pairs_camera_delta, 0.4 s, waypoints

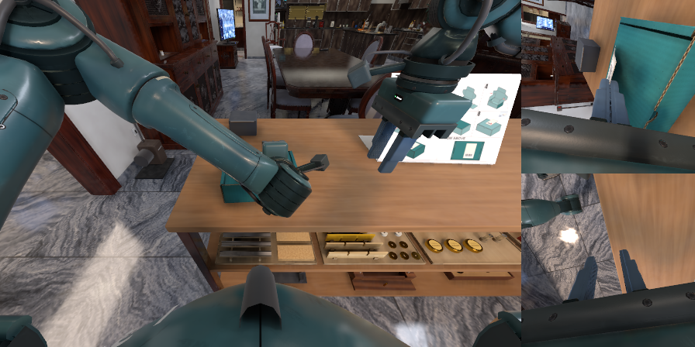R 218 -26 314, 0 75 66, 1 -66 75, 32. L 23 -38 450, -5 -30 95, 3 95 30, 0. Base. Head 0 42. Camera 1225, 0 -74 -67

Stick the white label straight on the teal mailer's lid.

R: position x=+0 y=+0 z=+0 | L: position x=+1 y=+31 z=+12 | base forward=+0 left=+0 turn_left=+0.0
